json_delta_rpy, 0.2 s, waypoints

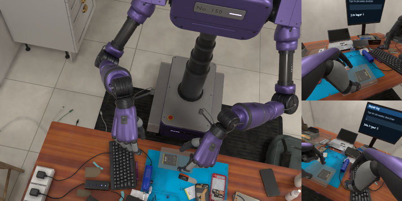R 797 -267 150, 0 34 -94, 100 1 1, 34, tips 26 40 217, 26 124 219, 11 76 130, -17 71 116, -37 69 104. L 794 -37 54, 2 -52 -85, -100 -2 -1, 55, tips 27 -26 218, 27 -137 220, 11 -79 109, -18 -74 99, -39 -74 89. Camera 1466 -194 1694, -52 -4 -85, -18 98 7

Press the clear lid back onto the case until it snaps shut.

{"right": {"position": {"x": -0.2, "y": -0.1, "z": 0.1}, "thumb": {"thumb_x": 0.0, "thumb_y": -0.1, "thumb_z": 0.0}, "index": {"index_x": -0.3, "index_y": -0.5, "index_z": -0.1}, "middle": {"middle_x": -0.2, "middle_y": 0.3, "middle_z": 0.5}, "ring": {"ring_x": -0.1, "ring_y": 0.1, "ring_z": -0.1}, "little": {"little_x": -0.2, "little_y": 0.3, "little_z": -0.2}}, "left": {"position": {"x": 0.2, "y": -0.4, "z": -7.9}, "rotation": {"roll": -0.5, "pitch": -0.1, "yaw": 0.2}, "grip": 0.24, "thumb": {"thumb_x": 3.1, "thumb_y": -47.3, "thumb_z": -11.1}, "index": {"index_x": 5.3, "index_y": 46.9, "index_z": -12.1}, "middle": {"middle_x": 0.0, "middle_y": 0.0, "middle_z": -0.1}, "ring": {"ring_x": -0.3, "ring_y": -0.6, "ring_z": -0.3}, "little": {"little_x": 0.9, "little_y": 0.0, "little_z": -0.1}}}
